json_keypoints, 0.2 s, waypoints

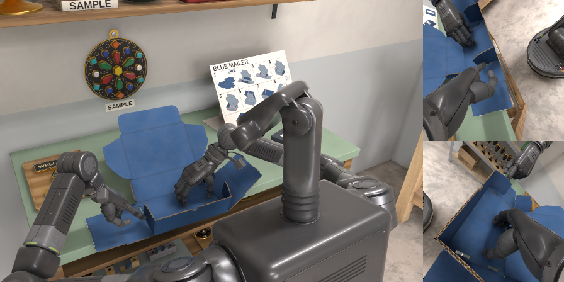R 507 -49 817, 6 -1 -100, 7 100 0, 68, tips 15 6 125, 21 88 125, 4 89 125, -13 89 121, -27 90 109. L 475 234 842, -5 26 -96, -13 96 26, 0, tips 39 -83 86, 24 -144 97, 5 -40 64, -10 -38 58, -21 -38 54. Base. Camera -299 414 1569, 73 -46 -51, -52 -86 4
{"right": {"points": [499.9, -47.8, 936.8, 504.1, -92.4, 817.2, 510.0, -4.9, 816.9], "thumb": [14.9, 5.7, 124.8], "index": [21.0, 87.6, 124.7], "middle": [3.7, 89.2, 124.9], "ring": [-12.6, 89.4, 121.2], "little": [-27.1, 89.7, 109.0]}, "left": {"points": [481.8, 203.3, 958.1, 474.0, 244.0, 845.0, 476.7, 224.9, 839.7], "thumb": [39.4, -83.5, 85.9], "index": [23.9, -143.5, 97.2], "middle": [5.4, -39.9, 63.8], "ring": [-9.9, -38.0, 58.2], "little": [-21.2, -37.6, 54.4]}, "base": [0.0, 0.0, 0.000]}

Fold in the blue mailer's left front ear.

{"right": {"points": [500.6, -49.4, 921.0, 503.7, -95.7, 801.9, 509.6, -7.5, 800.5], "thumb": [15.3, 6.5, 124.2], "index": [21.3, 88.5, 125.1], "middle": [3.8, 88.5, 125.0], "ring": [-12.6, 89.5, 121.2], "little": [-27.4, 91.3, 108.9]}, "left": {"points": [472.1, 151.8, 953.5, 474.4, 193.0, 840.4, 473.3, 173.7, 835.1], "thumb": [39.6, -82.8, 85.2], "index": [32.4, -149.5, 89.0], "middle": [5.4, -39.6, 64.2], "ring": [-10.0, -37.9, 58.3], "little": [-20.9, -37.7, 54.3]}, "base": [-0.1, 0.6, -0.001]}
